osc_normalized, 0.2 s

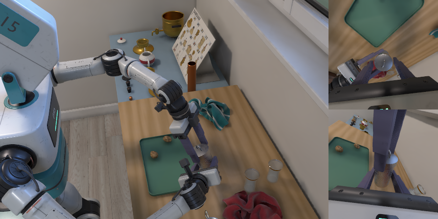R 634 -82 105, 39 81 -43, 89 -23 38, 57. L 610 -74 166, 34 -18 -92, 55 83 5, 75. Base. Camera 386 -878 1053, 10 76 -64, 98 -17 -4

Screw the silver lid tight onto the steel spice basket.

[0.000, 0.000, 0.000, 0.000, 0.000, 0.000, 0.24, -0.001, -0.002, 0.000, -0.217, 0.120, 0.595, -0.18, 0.000, 0.000, 0.000]
